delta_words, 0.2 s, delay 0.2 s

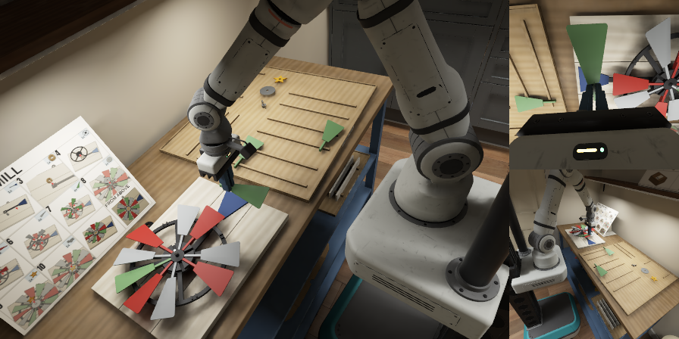R -147 628 597, 0 100 0, -49 0 -87, 5. Base. Camera 744, -9 70 71, 99 13 0

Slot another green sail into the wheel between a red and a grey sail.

R left 48 near 89 cw 17 close 5
